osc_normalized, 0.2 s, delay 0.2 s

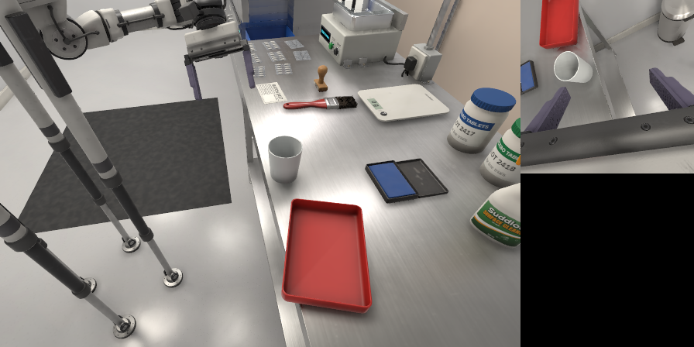R 303 -521 178, -40 -50 -77, -60 78 -19, 110. Camera -103 -910 481, 56 42 -71, 57 -82 -3

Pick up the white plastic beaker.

[0.041, -0.173, -0.109, -0.171, 0.248, 0.231, -1.00]
